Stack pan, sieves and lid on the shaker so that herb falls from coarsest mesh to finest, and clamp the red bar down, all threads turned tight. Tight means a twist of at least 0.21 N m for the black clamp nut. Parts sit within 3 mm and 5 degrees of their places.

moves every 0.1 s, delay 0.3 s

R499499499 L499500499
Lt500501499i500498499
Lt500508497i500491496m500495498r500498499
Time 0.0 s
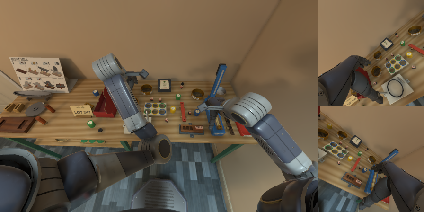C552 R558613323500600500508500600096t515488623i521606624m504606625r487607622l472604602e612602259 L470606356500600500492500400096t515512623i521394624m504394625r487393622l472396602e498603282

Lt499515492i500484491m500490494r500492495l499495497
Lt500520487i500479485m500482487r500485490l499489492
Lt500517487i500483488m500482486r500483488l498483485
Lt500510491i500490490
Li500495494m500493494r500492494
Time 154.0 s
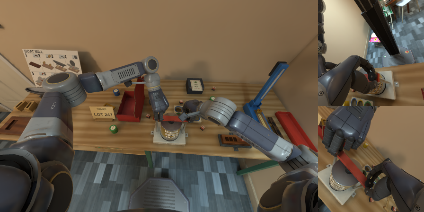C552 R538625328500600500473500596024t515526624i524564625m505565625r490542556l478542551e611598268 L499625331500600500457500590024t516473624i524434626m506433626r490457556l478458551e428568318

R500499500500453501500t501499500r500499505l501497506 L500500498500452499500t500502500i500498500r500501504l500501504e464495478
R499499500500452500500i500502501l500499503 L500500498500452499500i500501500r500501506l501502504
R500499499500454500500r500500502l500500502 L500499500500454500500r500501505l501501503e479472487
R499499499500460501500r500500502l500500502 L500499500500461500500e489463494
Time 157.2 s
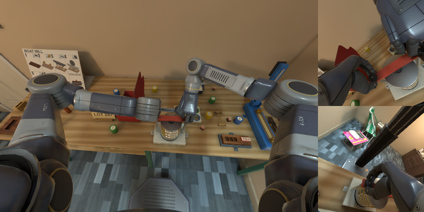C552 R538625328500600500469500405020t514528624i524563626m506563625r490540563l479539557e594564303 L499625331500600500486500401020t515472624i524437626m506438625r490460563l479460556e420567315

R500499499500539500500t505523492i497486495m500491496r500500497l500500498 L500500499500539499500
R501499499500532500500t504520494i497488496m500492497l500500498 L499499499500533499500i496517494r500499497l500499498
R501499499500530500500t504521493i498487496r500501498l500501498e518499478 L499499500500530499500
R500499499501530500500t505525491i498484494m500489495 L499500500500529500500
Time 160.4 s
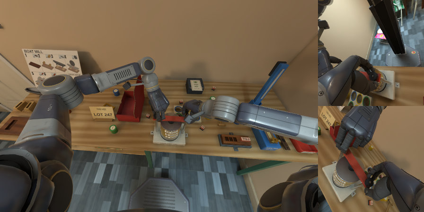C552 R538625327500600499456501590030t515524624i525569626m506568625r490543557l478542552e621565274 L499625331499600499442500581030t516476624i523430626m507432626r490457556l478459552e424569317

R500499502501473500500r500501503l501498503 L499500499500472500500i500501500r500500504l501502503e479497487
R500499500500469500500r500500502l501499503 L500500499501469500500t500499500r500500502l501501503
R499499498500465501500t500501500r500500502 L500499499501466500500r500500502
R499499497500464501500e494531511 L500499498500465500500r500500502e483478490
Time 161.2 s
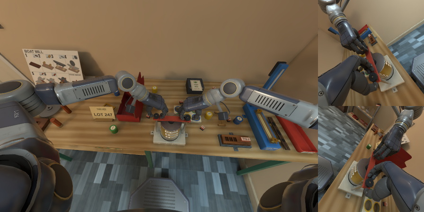C552 R538625328500600499401500513034t515523624i524571625m506571625r490541566l479539559e621560275 L499625331499600500400499495033t515477624i523429625m507429626r490460565l479461558e403565305

R500500499500467500500e479503526 L500499498500467500500
R500500499500466500500 L500499499500466500500
R500500499500464500500e474496528 L500499499500463500500
R500500499500458500500 L500500500501457500500
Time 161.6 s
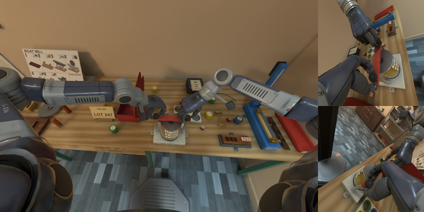C552 R538625328500600500406500465034t515523624i524571625m506571625r490540566l478539560e615565284 L499625331499600499414499450033t515477624i523429625m507429626r490460566l478462559e401554304

R500499500501452499500e463495531 L501499501501452500500
R500499499501449500500 L501499500501448500500
R500500499500454500500e465492523 L500499499501453501500
R500500498500473499500 L500500498500472501500
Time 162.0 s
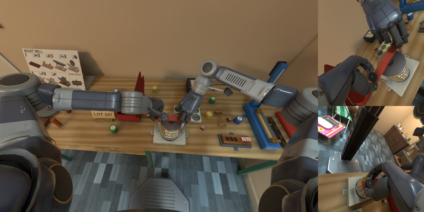C552 R538625328499600500442499418034t515523624i524571625m506571625r490540566l478539560e604564295 L499625331500600499456499410033t515477624i523429625m507429626r490460566l478462559e407561309

hold
hold
L499499499
Rt500505500i500495500m500495500 Lt500496500i500505500m500506500
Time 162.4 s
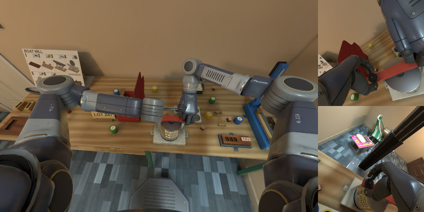C553 R538625327500600500491500400034t515523624i524571625m506571625r490540566l478539560e591562304 L499625331500600500508500400033t515477624i523429625m507429626r490460566l478461559e424569316

hold
R500500499500501500500t500505500i500495500m500495500 L500500499500501500500t499496500i500505500m500506499
Rt500499500i500495500m500495500 Lt499501500i500505500m500506499
R499499499500502500500t500499500i500495500m500495500 L500499499500501500500i500505500m500506500
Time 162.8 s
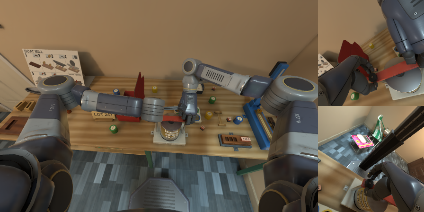C552 R538625328500600500491500400029t515525625i524568626m506569625r490540566l478539560e591562305 L499625331500600500508500400029t516475624i523432625m507432626r490460566l478462559e424569317

Ri500494500m500495500 L500499499500502500500t500501500i500505500m499500500
R500500499500503501500t500508499i499496499m500497499 L500500498500504500500t501492499i500503499m499503498
R500500499500506501500t501519495i499492497m500493496r500500497l501501498 L500500498500506500500t502481495i499507497m499508496r500500497l501499498
R500500499500514500500t503529490i498488495m500488494 L500500499500513500500t503473491i498512495m500513494e486494495
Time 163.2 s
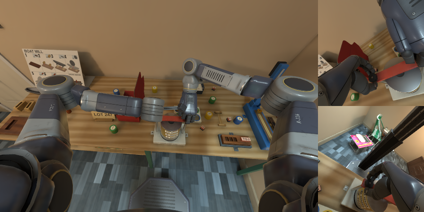C552 R538625328500600500489500401024t515525625i524564626m506564626r490540566l478539560e591562304 L499625331500600500507500400024t515476624i524437626m507437626r490460566l478462559e424569316

R500499499500532500500t503529489i498487495m500487494r500500497l501501497 L500500499500531500500t501478493i498511496m500511495r500500497l501499497
R499499499500546500500i497486495m499486494r500500497e533506477 L500499499500546500500t500482494i498508497m500509496r500500497e455482478
R499499498500549500500m499485494r500500497l500500498 L499499498500550500500t500479493i498510497m499510496l500500498
R499499498500547500500r500500497l500500498e534504469 L499500498500548500500t501475491i498511496m499512495r500500497l500500498e469469481
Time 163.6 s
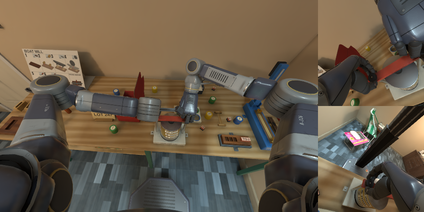C552 R538625327500600500472500404020t515528624i524562625m506563625r490540564l479540558e594563303 L499625331499600499490499401019t516472624i524439625m506437625r490460563l479461557e420568315

R499499499500541500500i498486495r500500497l500500498 L499500499499542499500i498513495m500513494l500500498
R500499499500534500500e522498476 L499499499499535499500t500475491r500499497l500499498
R500499499500531500500t504528490r500501497l500501498 L499499500500531499500l500499498
R499499499500530500500 L499499500500530499500
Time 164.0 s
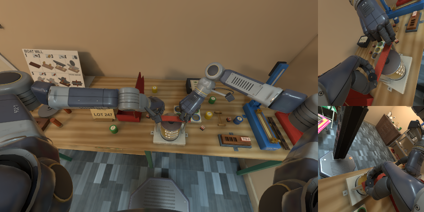C552 R538625327500600500416500445019t515528624i523562625m506563625r490540560l479540555e608566291 L499625331498600499427498432019t516471624i523438625m505437625r490460560l479460554e405559307

R499499499500531500500e515493479 L499499500500530500500i499512496m499513495r500499498l500499498e497526500
R500499499500532500500r500501499l500501498 L499499500500531500500e500546499
R499499499500531500500 L499499500500532499500e507549501
R499499499500530500500e507474489 L499499500499531499500t499475491r500499499
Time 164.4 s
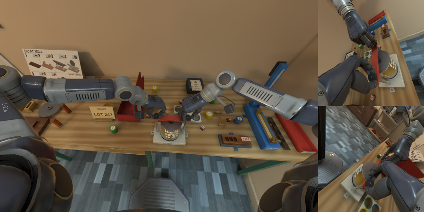C552 R538625328500600500401500490019t514528624i524561625m506563625r490541557l478541553e617565281 L499625331499600500404499472019t517472624i523438625m506437625r490459558l478459552e402553305

R500499499500528500500r500501499e502465495 L499499500499529500500e517518510
R500499499500527500500 L500499500500528500500
R500499498500527499500e494466502 L499499500500527500500
R500500498500527499500e495482503 L499499500500527500500
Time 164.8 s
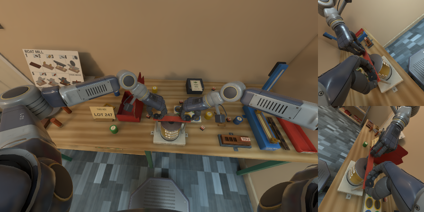C552 R538626328499600500406500535019t514528624i524561625m507563625r490541557l478542551e621557274 L499626331499600500402499518019t517471624i524438625m506437625r490458556l478459551e404570305

R499500498499526500500e501507501 L500499500500526500500
R499500498499526500500e506530499 L500499500500526501500
R500500498500526500500e505544499 L500499500500527501500
R500500498500533499500t507528490m499484493r499501500 L499499500500533501500
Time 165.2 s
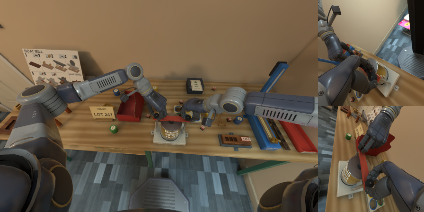C552 R538625327500600500427500568019t514529624i524561625m507564626r490542556l478542551e620543274 L499625331500600500416500555019t517471624i525438625m506436625r490457556l478459551e412573310

R499500498500542499500 L499500500500541500500t498476492m500514494e539488518
R499499499500538500500 L500499500500537500500
R500499499500520500500 L500499500500520501500
R499499498500506499500
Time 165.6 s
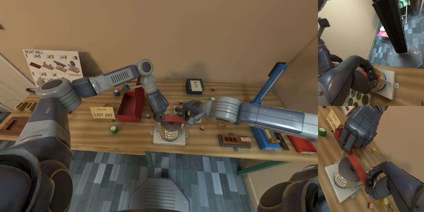C552 R538626328499600500465500594019t514529624i524562625m506564626r490543556l478542551e621559274 L499626331500600500449499586019t516471624i525438625m506436625r490457556l478459551e422572315

R499499498
hold
R499499498499499500500t502516495i499492497m499491496 L500499500500499500500t498486496i498507498m500508497
R499499498499497500500t500501500i500499500m500499500 L500499500500497500500t500499500i500501500m500501500
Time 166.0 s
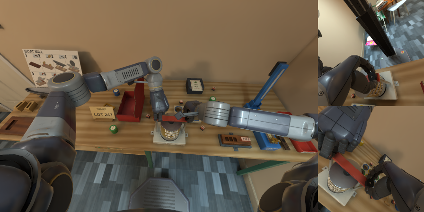C552 R538625328499600501491499600019t516529624i524562625m506564626r489543556l478542551e617566280 L499625331499600500474500596019t516471624i525438625m506436625r490457556l478459551e431568319

R499499498500495499500t500499500i500501500m500501500 L500499500500494500500t500501500i500499500m500499500
R499499498500491499500t500498500i500502500m501502500 L500500500500491500500t500503500i500498500m500498500
R499500498499482500500t500497500i500503500m500503500 L499500499500483500500t500504499i500497499m500497499e487502496
R500501498499469500500t500494500i499507500m500506500r500499502l500499501 L499500499500469501500t500505500i500495500m500495500r500501502l500501501
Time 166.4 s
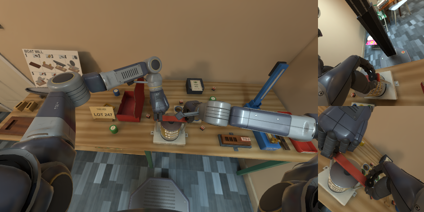C552 R538625328499600501488499599022t515527625i525563626m506565626r489543556l478542551e617566280 L499625331500600500471500596022t516472624i525436626m506435626r490457556l478459551e431569319

R501500498500460500500t500496500m500505499r501497503l500498504e509461485 L500499499500460500500t499503500i499494499m500496499r500501504l500501503e465505485
R500499499501463500500m500504499r500498506l501497504 L500499498500462500500i499496500m500498500
R500499501501469500500m500500499r500500504l501499505 L499499498500468500500r500501506l501501505e473499486
R500499501500471500500m500499500r500500503 L499499499500471500500i499500500
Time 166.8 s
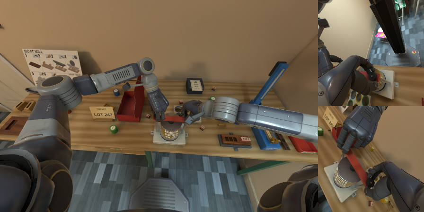C552 R537625327500600499454501589032t515523625i524569626m506570626r490542557l478541551e621561275 L499625331499600500440499580031t516476624i525431625m506430626r490458557l478459551e423570316

R501499501500471500500r500500502l501500503e499506502 L499499500500471499500i500501500r500501505l500500503
R500499500500469501500i500499500r500500502l500500502 L500500499501469500500r500500502l500500502
R499499498500466501500r500500502l500500502e499533506 L500499498501467500500r500500502l500500502e482488488
R499499498500464501500r500500502 L500499498500466500500e483476490
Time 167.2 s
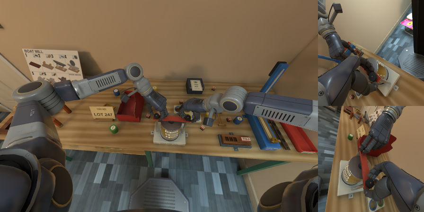C552 R538625328501600500419501558034t515522624i524571626m506571625r490541562l478539557e622548273 L499625331499600500409499542034t516477624i524428625m506429625r490459563l479460557e411570310

R499500498501465500500r500500502 L499500499500466500500e489470494
R500500499501467500500 L499500499500467500500
R500499500500467500500 L500499499500467499500l501501501e498487499
R500500499500467500500e481504526 L501499498500467499500e500499501
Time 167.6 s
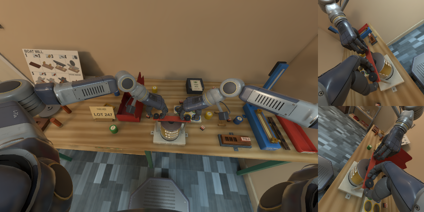C552 R538625328499600499401499511034t515522624i524571626m506571625r490541565l478539559e621560275 L499625331499600500400499494033t516477624i524429625m506429625r490459566l478460559e403564305

R500500499501467499500 L500499499500467500500
R500499499501468499500 L500499500501467500500
R499499499500464500500e473499528 L501499500501464500500
R500500499500457500500 L500499500500457500500
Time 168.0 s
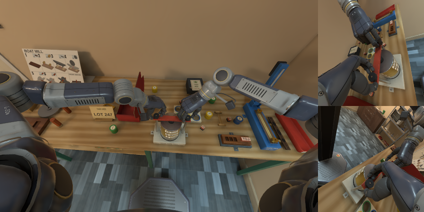C552 R538625327499600500407499463034t515522624i524571626m506571625r490541566l478539559e614564284 L499625331499600499415499448033t516477624i524429625m506429625r490459566l479461560e401557304

R500500499500452500500e462496531 L500500500501451500500
R500500499500449500500 L500500500501447500500
R500500499501456499500e465492523 L500499499501454501500
R500500499501476499500 L500500498500475501500
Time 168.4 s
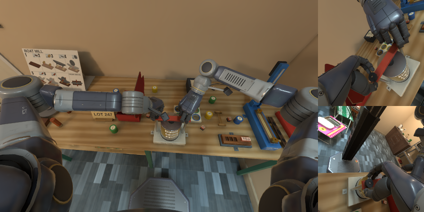C552 R538625328499600500444500417034t515522624i524571626m506571625r490541566l478539559e604564296 L499625331500600499458499409033t515477624i524429625m506429625r490459566l479461560e407563308

L500500498
R500499498500499500500 L500500498500499501500
hold
hold
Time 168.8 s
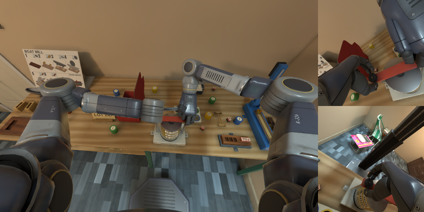C553 R538626328500600500491500400034t515522624i524571626m506571625r490541566l478539559e591562304 L499626331500600500508500400033t515477624i524429625m506429625r490459566l479461560e424572316

hold
R500500499e499509500
Re499517499 L499499499
Rt500505500i500494500m500495500e499516499 Lt500496500i500504500m500505500
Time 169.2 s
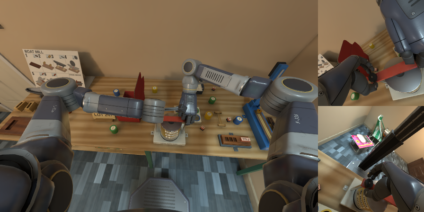C552 R538625328500600500491500400034t515522624i524571626m506571625r490541566l478539559e591562304 L499626331499600500509500400033t515477624i524429625m506429625r490459566l479461560e425572316

hold
R500500499500501500500t500505500i500493500m500495500 L500500499500501500500i499504500m500505500
Rt500505500i500493500m500495500e499496501 Lt499502500i499504500m500505500
R500500499500502500500t500499500i500498499m500495500 L500500499500501500500i500504500m500505500
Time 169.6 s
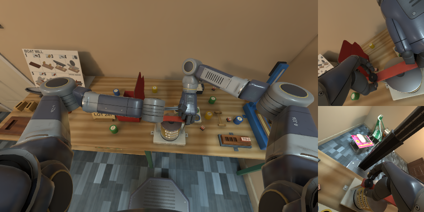C552 R538625328500600500491500400029t515524624i524568626m506569625r490541566l478539559e591567304 L499625331499600500509500400029t516476624i524431625m506432625r490459566l479461560e424571316

Rt500501500i500497499m500499500 L500500499500502500500i500504500m500505500
R500500499500503500500t501513497i499492498m500495498r500500499l501500499 L500500499500503500500i500504500m500500499
R500499499500506500500t502524492i498487496m500491495r500500497l501500497 L500500499500506500500i500504500
R499499499500512500500t502521493 L500500498500512500500t501492499i500502499m500505498l500500499e486493496
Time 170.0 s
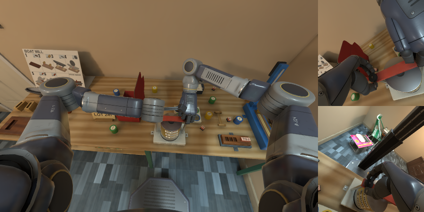C552 R538625328500600500489500401024t515526625i524564626m506564626r490541566l478539559e592566304 L499625331499600500507500400025t515477624i524436625m507437626r490459566l479461560e424571316

R499499499501528500500r500500497 L500499498500528499500t502482496i499506498m499510497r500500497l500500498
R499499499501543500500t503519494r500500497l501500498e530507479 L500499498500543500500t501484496l501500497e456484479
R500499499500548500500m499491497l501501498 L499499498500548500500t501483495i498508497r500500497
R500499499500547500500r500500497l500501498e532508470 L499500498499547500500t500480494i498511496m500510496r500500497l501500497e466475480
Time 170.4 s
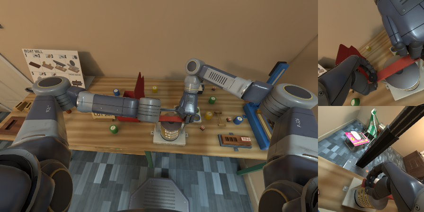C553 R538625327500600500474500403020t514528624i525563626m507564625r490541563l479539557e593567302 L499625331499600500491500400022t515475624i524438625m507438625r490459566l479461559e421570315

R500499499500541500500e518504483 L499499498499541499500t500478493i498513495m500512494e480467486
R500499499500534500500t504519494r500501497l500500498 L499499498500534499500t500476492i498514495m500514494r499500497l500500498
R500499499501531501500 L499499499500531499500r499500497l500500498
R500499499501530501500t504521493i497487496m500491496r500501498l500501498e518502476 L498499499500530499500l500500498
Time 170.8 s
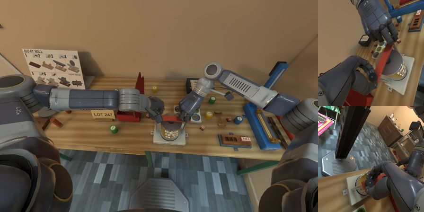C552 R538625328500600500418500442020t514529624i525563626m506564625r490541560l479540554e607571291 L499625331499600500430499429020t516473624i523437625m506439625r491460562l480461556e404561306

R500499499501530500500t504519494i497488496m500492497r500501498 L499499500500530500500r500499497l500499498
R500499499500530499500t505521494i497487496m500491497l500501499 L499499499500530500500e501535500
R500499499500531500500t505523492i497485495m500489495r499501499l500501499 L499499499499531500500
R500499500500533500500t506526491i497484495m500488495r499501499e512486483 L498499499499534500500t499476492m499513494r500499499l500499499
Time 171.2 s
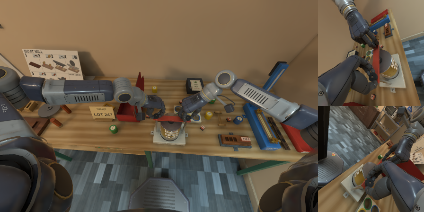C552 R538625328500600500401500485020t514529624i525563626m506564625r490541557l478541552e615572281 L499625331500600501405500468020t516472624i523437625m507439625r490460559l479461553e401553304

R500499499500536500500t507527490i497484494m500487494 L498499499500537500500
R500499499500538499500e507496488 L498499500500538500500
R500499499500538499500t510527490i496484494e501523489 L498499500499539501500t497477492r500499499l500499499
R500499500500538499500e496539492 L498499499499539501500
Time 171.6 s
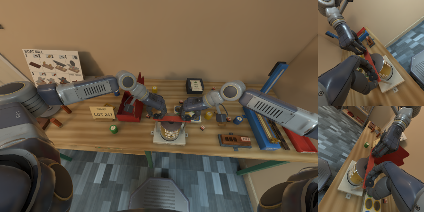C552 R538626328500600500405500533019t512529624i525562626m506564625r490543556l478542551e621569272 L499625331500600501401500516019t517472624i523437625m506439625r490459557l479460552e403566305

R501499500500538500500t515527490m499486494 L498499499500538501500t495478492i498517494r499499499
R501499499500536499500 L498499499500536501500e532496516
R500499499500533499500 L497499499500532501500
R500499499500530499500t517526490i496484494 L497499499500529501500t492478492
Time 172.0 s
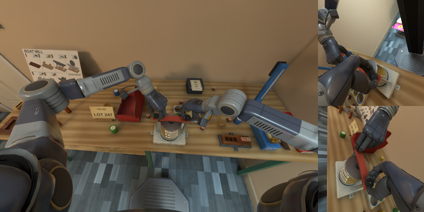C552 R538625328500600500437500578018t508530623i525562626m507564625r490543556l478542551e622575267 L499625331501600500425501566019t519471624i523435625m506440625r490458556l478458551e414570312

R500498498500525499500t519527490 L496499499500525501500e524494509
R499498497500519499500 L496499499500519501500t489478492m500510495
R498499498500511499500t521526489i496482493m499489495 L496498499500511501500
Rt518525489i497480492m499495498 Lt487478492m501509495
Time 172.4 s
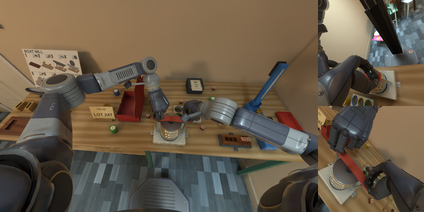C553 R538625328500600500478500597017t507531623i525563626m507562624r490543556l478542551e617583271 L500625331501600500461501592018t522471624i523435625m505442624r489457556l478458551e426569317

Lt486478492
Lt498479493i498522493m500510496
Rt512517494i498486495m500498499 Lt503490497i499514496m500506497
R493498497499497500500t503504499i499496499m501500500 L493498501501498501500t506505502i499502499m500499500
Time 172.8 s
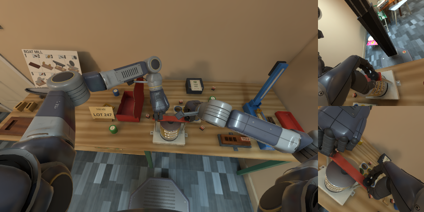C552 R539625328500600501491499600013t511532623i524564626m506557622r490543556l478542551e614586274 L499625331501600499473501596014t510468623i523435625m506444624r489457556l478458551e430568319

R493499497499494500500t500499500i500501500m500501500 L493499501501495501500t506509503i499496500m500496501
R493499497499491500500t500497500i499502500m500503500 L493499500500492501500t506510503i499496500m500495501
R494499497499485500500t501497500i500503500m500504500 L494499499500486502500t505508502i499496500m500496500
R495499497499473500500t503495500i500505499m500505500r500500501l500500501e514484486 L495500498500474502500t503507501i499496500m500493500r500500501l500500501e477502492
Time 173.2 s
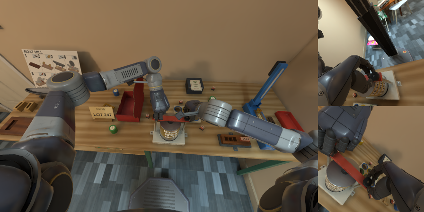C552 R538625328500600501489499599015t510532623i524565626m506557623r490543556l478542551e614585274 L499625331502600500471501596008t505463621i524435626m506445623r489457556l478458551e429568319

R497500497499463499500t505493501i500505500m501510502r500499504l501498503e517476484 L495500497500464501500t503506501i500495500m500488501r500500503l500501504e467502488
R497500497500459500500t506493501m501511502l501497504 L496499497500459501500t503504501i500498500m501487501r500501504l501503504e464503483
R498500498500459501500t504497501i500501500m501510502r500498506l500499503 L498499498499458500500t503502501i500501500m501489501r500502506l501501504e466501482
R501499500500460501500m500503501r500500504l500500502e502491501 L500500499499460500500t502501500m500498500r500501504
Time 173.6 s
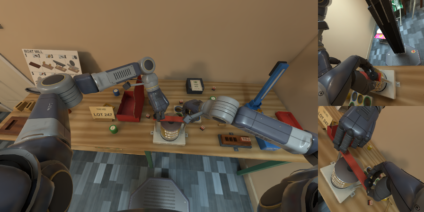C553 R538625328501600500459500591025t510526623i524569626m505563623r490543556l478542551e618582270 L499625331501600500444500583025t511474623i523429626m506437624r490458556l478458551e424568317

R501499501500465501500t500501500m500499500r500500504l500500502 L500500499500465500500m500502500r500499503l500500502
R500500500500479501500t500501500m500497500r500500502 L500499499500479500500t501501500r500500502l500500502
R499500499500492500500r500500502l500500502 Lm500502500r500500502
Rr500500502 L500499498l501500502
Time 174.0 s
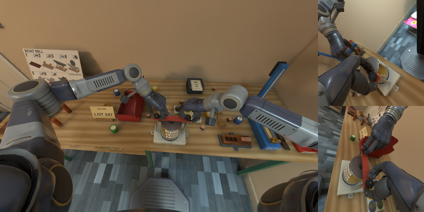C552 R538625328500600500415500553036t515522624i524571626m506573625r490541563l478540555e623573268 L499625332500600500407500537034t514477624i523429626m506426625r490459562l478460556e410568310

Rl501500502 Lr500500502
Rt500504500i500494500m500495500r500499501l501499502 Lt500496500i500506500m500505500r500501502l501501502
hold
R500499499500501500500t500504500i500494500m500495500 Lt500496500i500506499m500505500
